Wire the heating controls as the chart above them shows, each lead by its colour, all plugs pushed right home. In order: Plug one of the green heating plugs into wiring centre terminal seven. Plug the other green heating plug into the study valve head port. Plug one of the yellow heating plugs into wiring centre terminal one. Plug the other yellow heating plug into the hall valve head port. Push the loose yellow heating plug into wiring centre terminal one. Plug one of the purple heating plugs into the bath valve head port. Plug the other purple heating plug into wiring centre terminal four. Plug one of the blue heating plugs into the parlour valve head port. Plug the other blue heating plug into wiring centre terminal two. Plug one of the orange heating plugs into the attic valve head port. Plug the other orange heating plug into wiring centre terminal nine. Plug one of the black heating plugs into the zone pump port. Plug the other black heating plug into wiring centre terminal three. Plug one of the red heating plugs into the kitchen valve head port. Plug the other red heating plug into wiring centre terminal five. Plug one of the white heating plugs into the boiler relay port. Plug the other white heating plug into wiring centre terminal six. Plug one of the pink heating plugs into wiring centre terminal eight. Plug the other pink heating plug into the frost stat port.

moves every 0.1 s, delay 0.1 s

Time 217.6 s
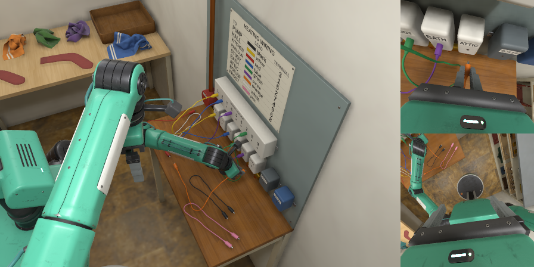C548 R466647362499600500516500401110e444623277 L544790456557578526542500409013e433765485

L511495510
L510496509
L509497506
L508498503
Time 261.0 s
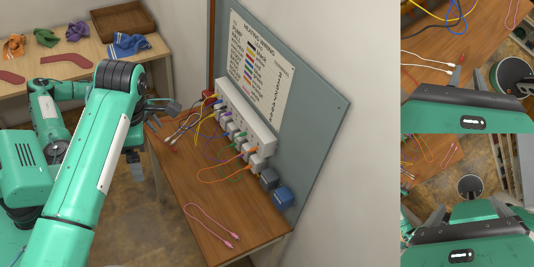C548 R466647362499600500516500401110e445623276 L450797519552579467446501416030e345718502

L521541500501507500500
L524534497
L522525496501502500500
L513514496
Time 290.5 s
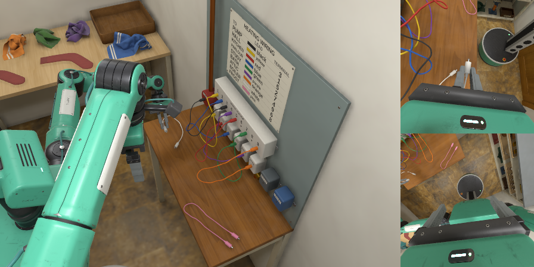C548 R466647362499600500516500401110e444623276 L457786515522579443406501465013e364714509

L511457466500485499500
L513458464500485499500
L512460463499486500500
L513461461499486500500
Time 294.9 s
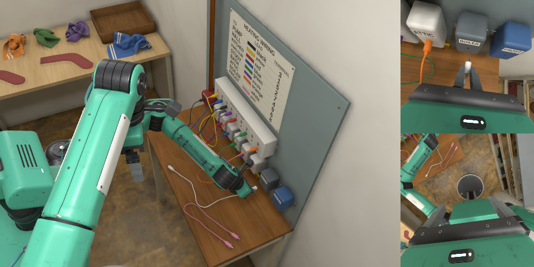C548 R466647362499600500516500401110e444623277 L552791433556579525542500409013e455734482

L509494510497500505500
L511495510497500505500
L510497507
L509498504
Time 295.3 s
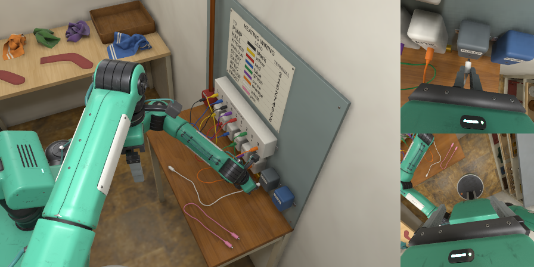C548 R466647362499600500516500401110e444623277 L556790437551583523542499409013e456732482

L509498503
L509499504
L510500505
L509501505502500497500
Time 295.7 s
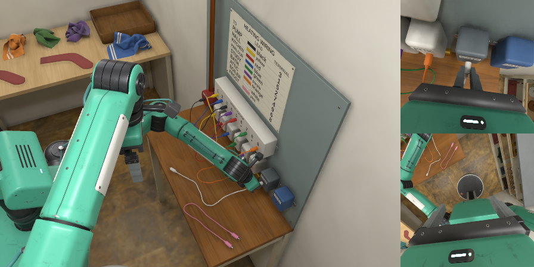C548 R465647361500600500516500401110e444623277 L559789438550583523542499409013e457732480

L508502504503500494500
hold
L505501503
hold
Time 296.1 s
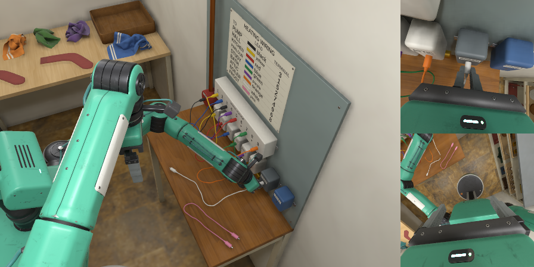C548 R466647361499600500516500401110e444623277 L560790438554581524542500409013e457733480

hold
L502500501499500501500
L498499499498500503500
L498499499499500503500
hold
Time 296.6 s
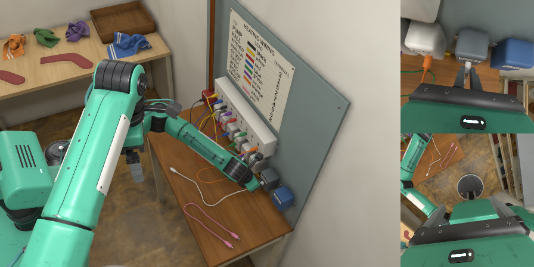C548 R467647362499600500516500401110e444623277 L560790438552583523542499409013e457733480

hold
hold
hold
hold
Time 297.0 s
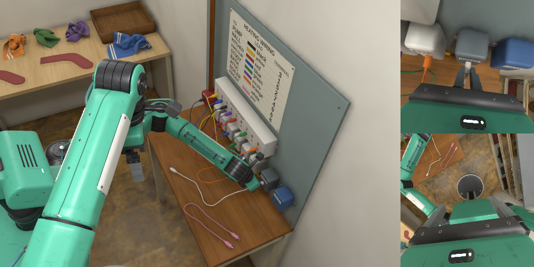C548 R466647362499600500516500401110e444623277 L560790438551583523542500409013e457733480

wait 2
L500500500500500500517
hold
L500499500
L500498499
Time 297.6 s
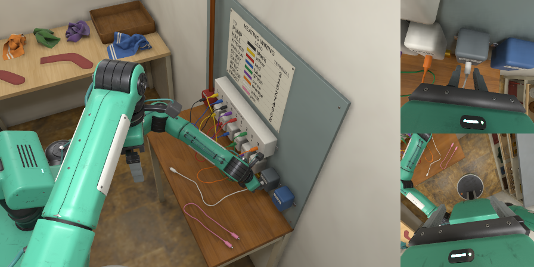C548 R466647362499600500516500401110e444623277 L560790439551583523542500409030e457733480

hold
hold
hold
L486491493e498493504
L472484486
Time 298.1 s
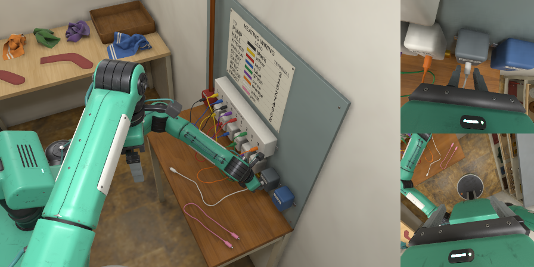C548 R466647362499600500516500401110e444623277 L560790439551583523542500409030e457733480

L460482480500500499500
L454485477501500498500
L450489474501500498500
L450491474501499498500e492499507
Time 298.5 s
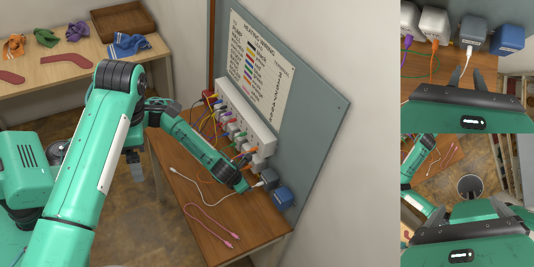C548 R466647362499600500516500401110e444623277 L546784432553582523542499409030e453730485

L449493475501498498500e495499504
L448494478502496498500e496503503
L446497484502492498500e498505501
L445500490501488499500e499508499
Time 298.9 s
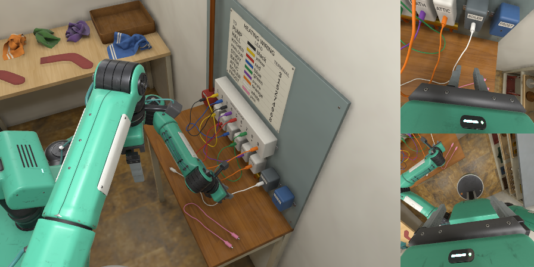C548 R466647362499600500516500401110e444623277 L522781421555579527545499411030e449731488

L447503497500484499500e499509499
L449505503500482500500
L452506506501480500500e500511498
L454506507501480501500e504501496
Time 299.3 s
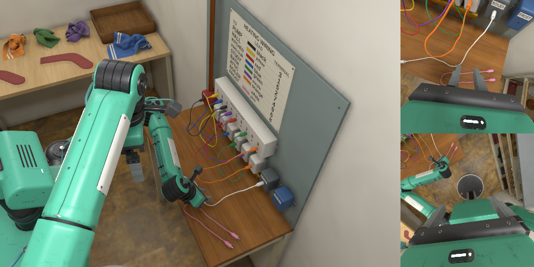C548 R466647362499600500516500401110e444623277 L500783421548579539564499423030e448735488

L458507509500480500500e504491499
L463508512500480500500e503488500
L470511516500480501500e502486500
L476512518500480501500e501484502
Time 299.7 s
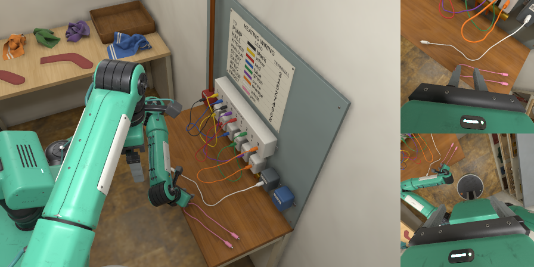C548 R466647362499600500516500401110e444623277 L484786426535579551583499444030e449731488

L481513521500480500500e498484504
L484513523500480500500e493492506
L486514523500480500500e489501508
L487514523500480501500e486508509
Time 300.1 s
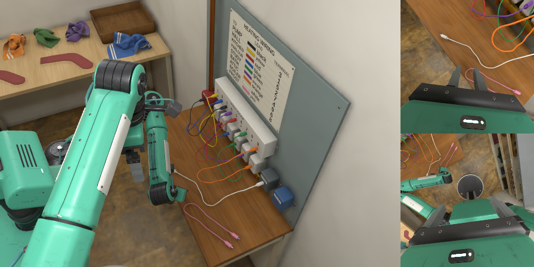C548 R466647362499600500516500401110e444623277 L478791434521579558594499467030e447727490

L487514523500480501500e485508509
L487514523500481500500
L487514523500481500500
L487514523500480500500
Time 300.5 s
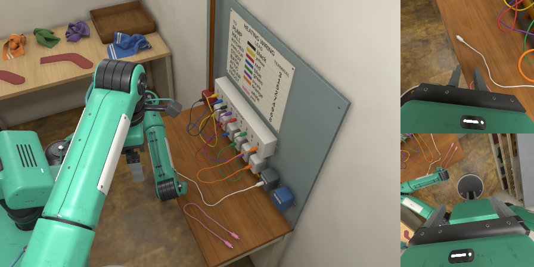C548 R466647362499600500516500401110e444623277 L472799445501579561600500498030e439731495

L487514523500480500500
L488514523501481500500
L491516527501481500500e483502509
L495517531500481500500e482498510
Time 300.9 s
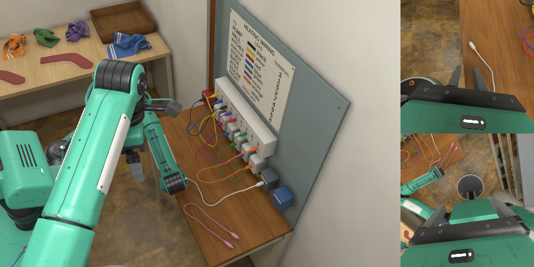C548 R466647362499600500516500401110e444623277 L467805455484579559596500527030e431733499

L500518536500482500500
L504518537500485500500
L507517535500488499500
L507514530500490499500
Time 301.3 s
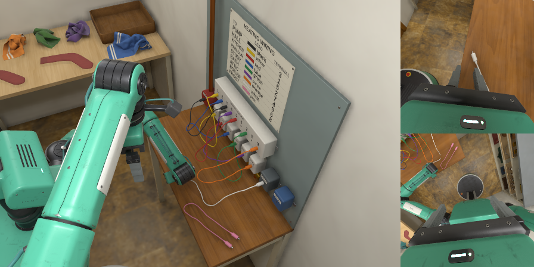C548 R466647362499600500516500401110e444623277 L467812469470579554588500548030e426733502

L504508517
L501502505500498500500
hold
hold
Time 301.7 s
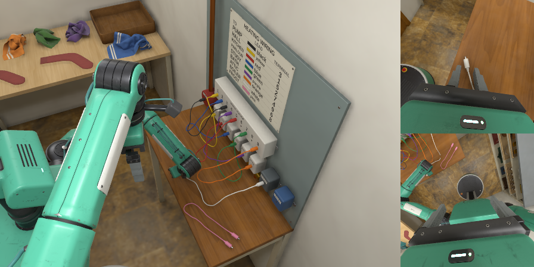C548 R466647362499600500516500401110e444623277 L469817477466579551583500556030e424734503

hold
hold
L495506505500501500507
L490513510
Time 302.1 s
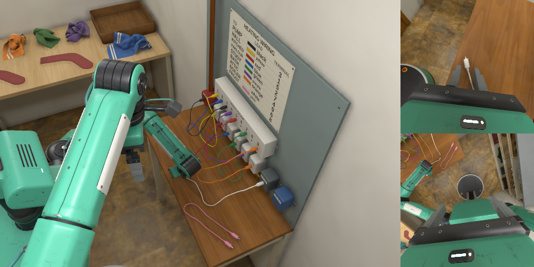C548 R466647362499600500516500401110e444623277 L469817478466579551583500556038e423734503

L489516511500501500500
L491516508
L495514504500501499500
L497512502e503503498
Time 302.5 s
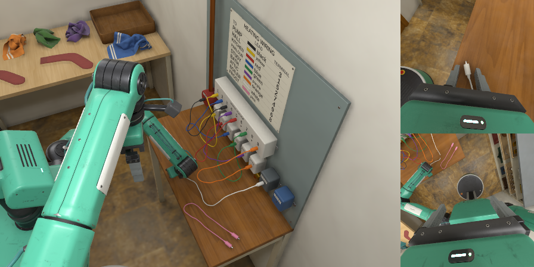C548 R466647362499600500516500401110e444623277 L465824482467579551584500555037e420736503

L499507501
hold
L499502500500500500463
hold
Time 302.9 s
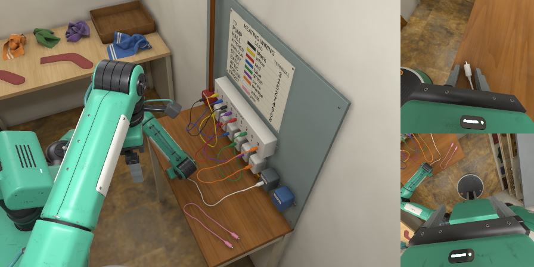C548 R466647361499600500516501401110e444623277 L465826482467579551584500554035e421735503

hold
hold
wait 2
L497490498500506500500
L496477496500512500500
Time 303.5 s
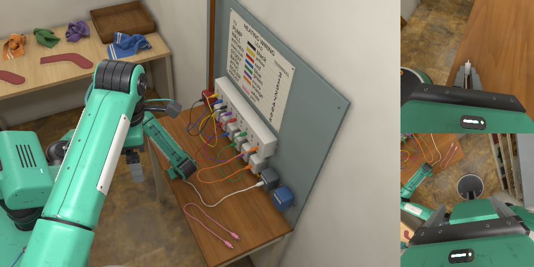C548 R466647362499600500516500401110e444623277 L465826482467579552584500554013e420735504

L497468493500516500500
L498467491501517500500
L500469489501519500500
L501472489501519500500e494487504
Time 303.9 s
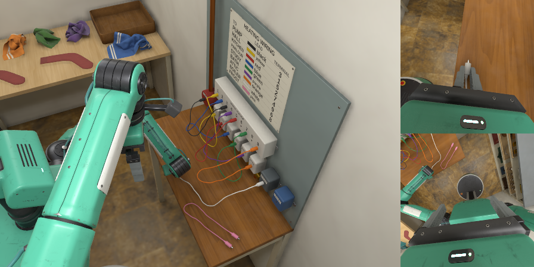C548 R466647362499600500516500401110e444623277 L465814479480579558595499533013e415730506

L501473490500519500500
L501473491500519500500
L501474490499518500500
L501474490498518500500
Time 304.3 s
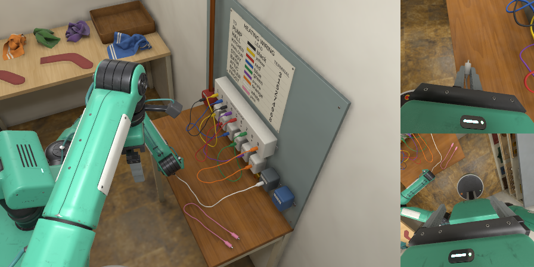C548 R466647362499600500516500401110e444623277 L465804476495579561600499508013e412726508

L502475490496518501500
L503475490494517501500
L505475490494517501500
L507474490494518501500
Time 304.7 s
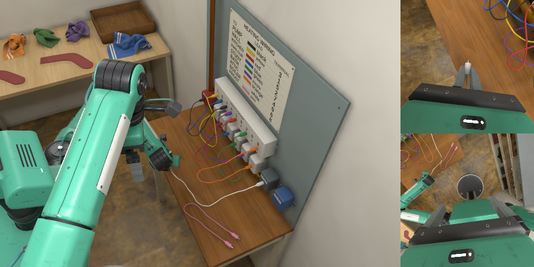C548 R466647362499600500516500401110e444623277 L467792471512583554598499480013e402721510

L510473490495518502500
L512473490496518502500
L514472489496518502500
L514472490497518502500
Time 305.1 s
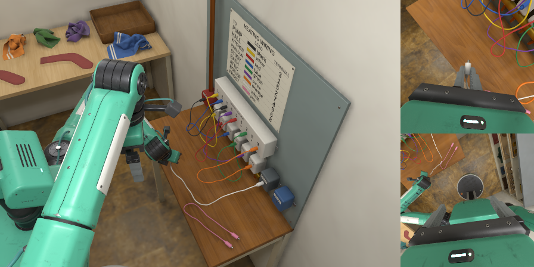C548 R466647362499600500516500401110e444623277 L471782468523587544589500455013e397717511

L515471490498519501500e497490501
L515471490499519500500
L517471490500519499500
L519472492501519498500
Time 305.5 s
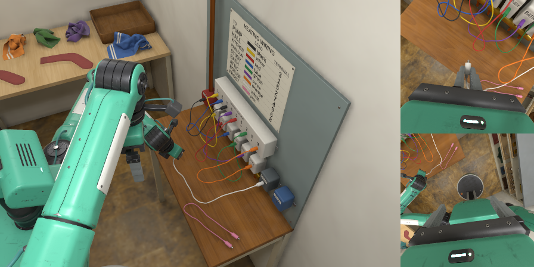C548 R466647362499600500516500401110e444622276 L478770464533588534573499432013e396714511

L526473497503518497500
L533475502504517495500
L533482506506513492500
L531487509506509490500
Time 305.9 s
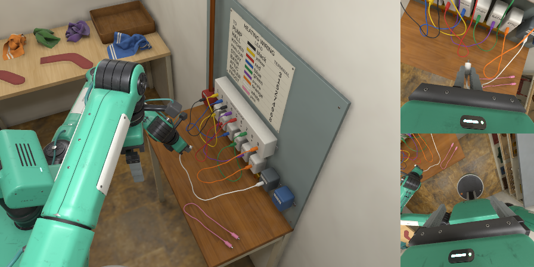C548 R466647362499600500516500401110e444622276 L490759464545585528554499416013e397713511

L534490512505507492500
Re501501501 L539491515502507495500e512496498
L542494517501506498500e516495498
L544495518500505499500e522497496
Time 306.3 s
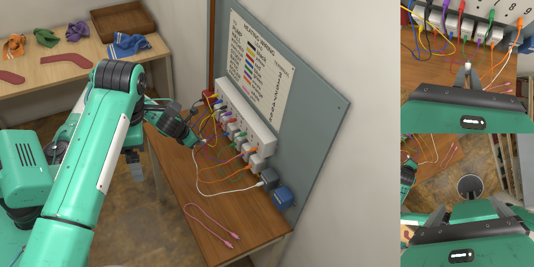C548 R466647362499600500516500401110e444622276 L503756468555579528546500411013e400712511

L542498518e525499495
L540499518e526497494
L536500516
L530499513
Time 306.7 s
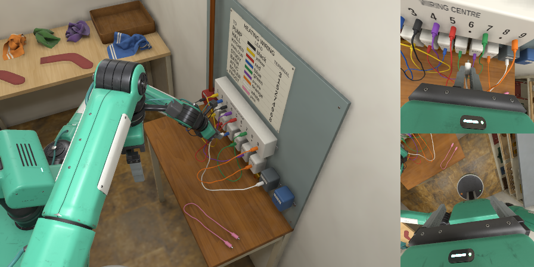C548 R466647362499600500516500401110e444623277 L523756477557579525541499409013e412711508

L518499508
hold
hold
hold
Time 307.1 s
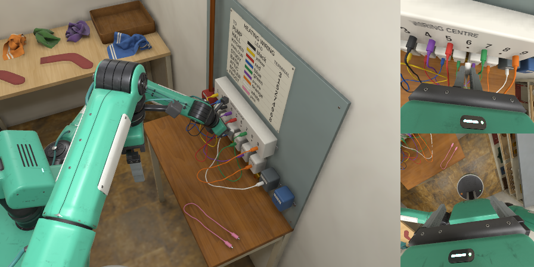C548 R466647362499600500516500401110e444623277 L530756481557578525542499409013e415711507

hold
hold
hold
hold
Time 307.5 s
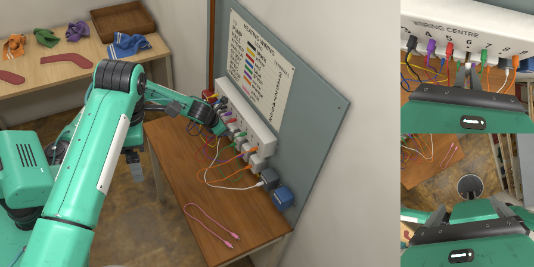C548 R466647362499600500516500401110e444623277 L530756481557578525542499409013e415711507

hold
hold
hold
hold
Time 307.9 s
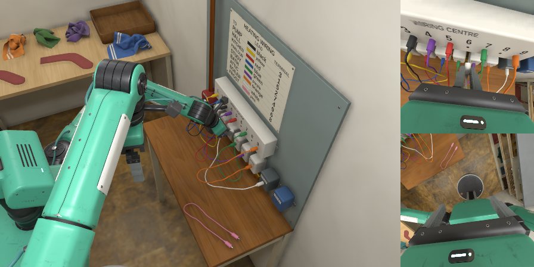C548 R466647362499600500516500401110e444623277 L530756480557578525542499409013e415711507

hold
L504498503500500502500
L509496507499500503500
L512496509499500503500
L511497508499500503500
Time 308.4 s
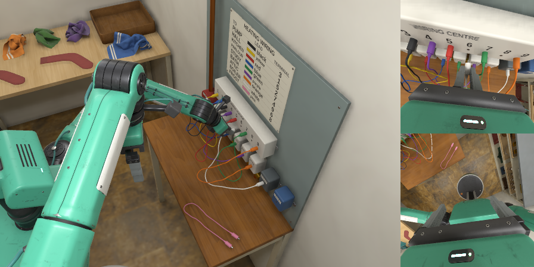C548 R466647362499600500516500401110e444623277 L531755482555580525542500409013e417710507

L509497506
L507497504
L506498503
L507499502
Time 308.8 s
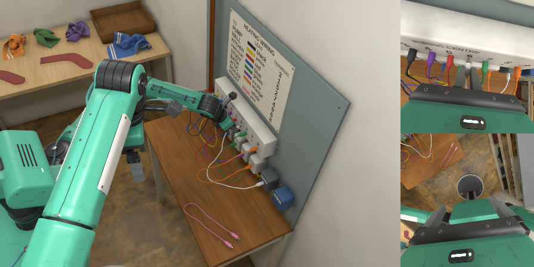C548 R466647362499600500516500401110e444623277 L536755486553582524542500409013e421710505

L508499502
L509499503
L509501503502500496500
L507502503503500494500
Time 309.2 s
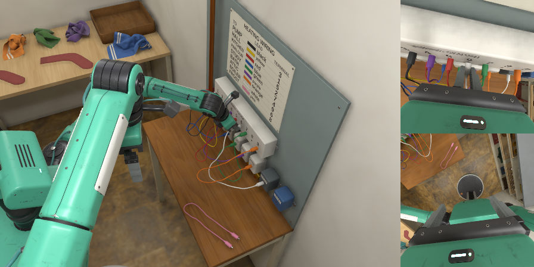C548 R465647362500600500516500401110e444623277 L537755486552582524542500409013e422710505

L504501501502500495500
hold
hold
hold
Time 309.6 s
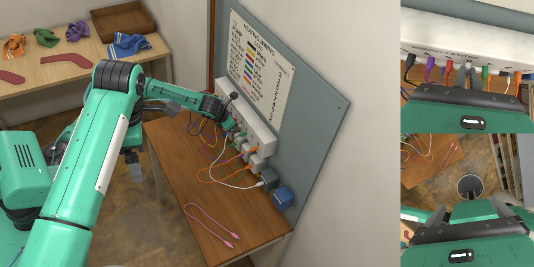C548 R466647362499600500516500401110e444623277 L538755487555579525542500409013e421711505

L505501501
L506501502
hold
hold
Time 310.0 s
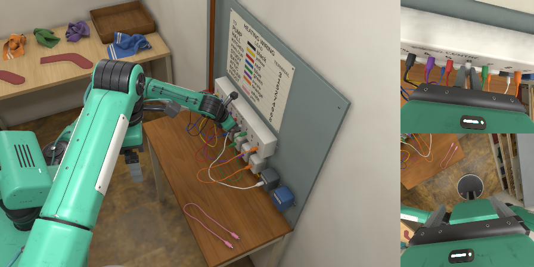C548 R465647362499600500516500401110e444623277 L538755487555579525542500409013e422711505

hold
L502500500499500501500
L498499498498500503500e502496499
L497499497e502496499
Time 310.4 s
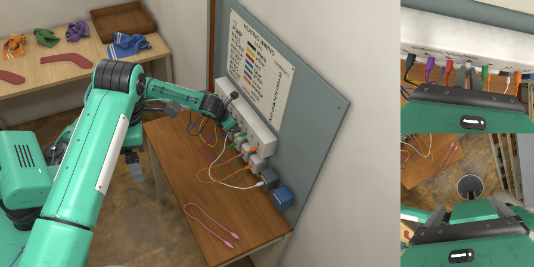C548 R466647362499600500516500401110e444623277 L538755487553581524542499409013e422710505

L498499497500500501500e502496499
Le502498499
hold
hold
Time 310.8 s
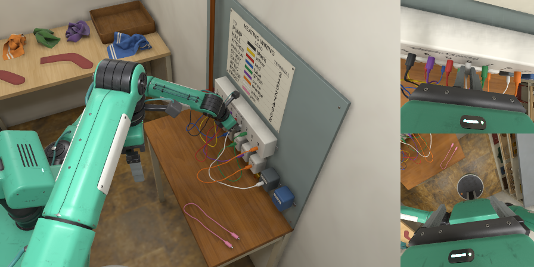C548 R466647362499600500516500401110e444623277 L538755487553581524542500409013e422709505

hold
L499499498
L500499499500500500517
hold
hold
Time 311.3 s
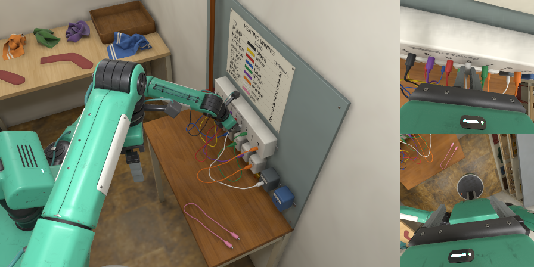C548 R466647362499600500516500401110e444623277 L538755487553581524542500409024e422709505

hold
hold
hold
L486491492
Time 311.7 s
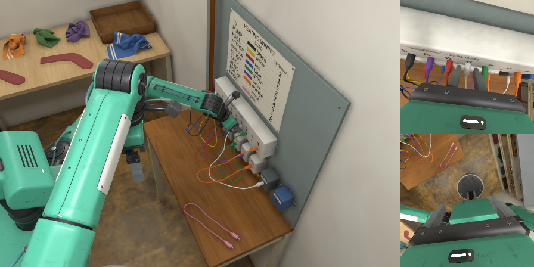C548 R466647362499600500516500401110e444623277 L538755487553581524542500409030e422709505

L472484485
L461483477
L457487472501500499500
L456491467501501498500
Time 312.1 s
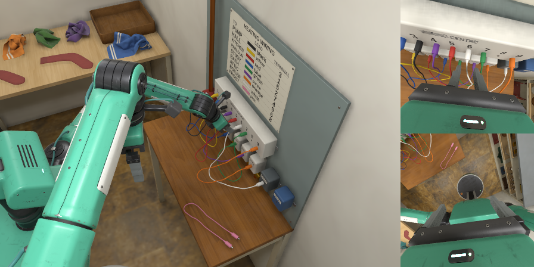C548 R466647362499600500516500401110e444623277 L525750478554581524542500409030e413709508

L457495464501501498500
L463499458501503498500e490499502
L470502453501506498500e497498501
L482506450500509499500e509497498
